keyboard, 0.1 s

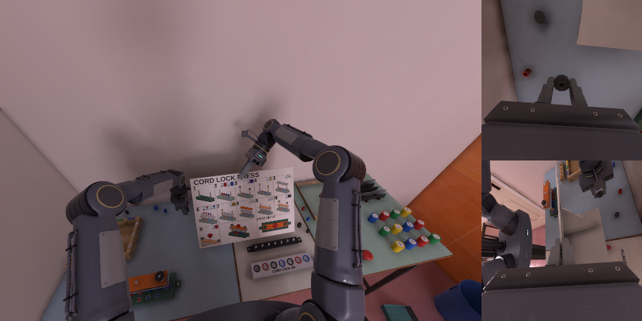R 1 491 493, -58 65 -49, -16 49 86, 3. L -276 744 507, 0 100 0, 18 0 -98, 28. Base. Camera 812, 0 64 77, 100 0 0

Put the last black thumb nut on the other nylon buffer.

R> x3 L> a10 r12 s17 x28
